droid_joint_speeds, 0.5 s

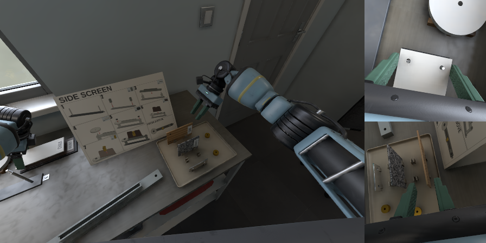R joints 98 15 -64 43 -79 93 -89, 615 -99 139, -25 55 -80, 91 41 -1, 32. L joints 80 50 -51 50 -139 94 110, 513 641 42, -21 40 -89, 90 44 -1, 90. Torso joints 429. Base. Head -4 47. Camera 182 -6 558, 68 -5 -73, -7 -100 0

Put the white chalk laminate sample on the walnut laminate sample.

[0.00, 0.00, 0.00, 0.00, 0.00, 0.00, 0.00, 0.71, 0.00, 0.00, 0.00, 0.00, 0.00, 0.00, 0.00, 0.30, 0.000, 0.000, 0.000, 0.000, 0.00, 0.00]
